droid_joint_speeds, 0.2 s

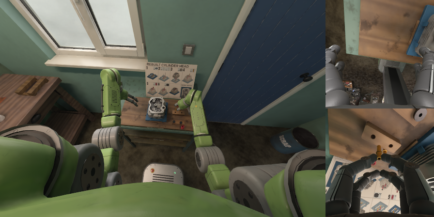R joints -9 -16 61 57 160 96 38, 567 -83 111, 34 21 -92, -52 85 0, 5, tips 18 -11 146, 18 10 146, -18 7 144, -18 -7 144. L joints 14 -15 85 37 131 132 -144, 508 308 181, 3 1 -100, 16 -99 -1, 126, tips 19 83 142, 18 -82 142, -18 -82 142, -18 82 142. Torso joints 831. Base. Head 5 58. Camera 102 6 813, 53 5 -85, 9 -100 0

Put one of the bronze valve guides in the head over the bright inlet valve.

[-0.34, 0.30, 0.06, -0.14, -0.17, 0.25, 0.06, 1.00, 0.000, 0.000, 0.000, 0.000, 0.000, 0.000, 0.000, 0.000, 0.000, 0.000, 0.000, 0.000, 0.00, 0.00, 0.00, 0.00, 0.00, 0.00, 0.00, 0.00, 0.000, 0.000, 0.000, 0.000, 0.000, 0.000, 0.000, 0.000, 0.000, 0.000, 0.000, 0.000, 0.000, 0.000, 0.000, 0.00, 0.00, 0.00]
